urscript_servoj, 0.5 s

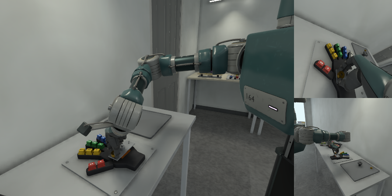R joints 84 23 -103 103 57 -107 141, 517 -71 65, 3 -3 -100, 49 -87 4, 17, tips 13 29 124, 25 60 125, 6 61 125, -10 43 56, -22 42 51. Torso joints 722. Base. Camera 385 355 407, 2 -95 -31, -100 -1 -3
servoj([1.4727, 0.4081, -1.8048, 1.7928, 0.9903, -1.8674, 2.4686])
rq_move(211)
set_thumb([0.013, 0.029, 0.124])
set_index([0.025, 0.060, 0.125])
set_middle([0.006, 0.061, 0.125])
set_ring([-0.010, 0.043, 0.056])
set_little([-0.022, 0.042, 0.051])
set_torso([0.722])
set_base([0.000, 0.000, 0.0000])

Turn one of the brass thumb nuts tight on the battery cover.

servoj([1.5137, 0.3725, -1.8426, 1.7417, 1.0945, -1.8705, 2.5578])
rq_move(196)
set_thumb([0.013, 0.025, 0.124])
set_index([0.025, 0.064, 0.126])
set_middle([0.006, 0.064, 0.125])
set_ring([-0.010, 0.042, 0.056])
set_little([-0.021, 0.041, 0.051])
set_torso([0.721])
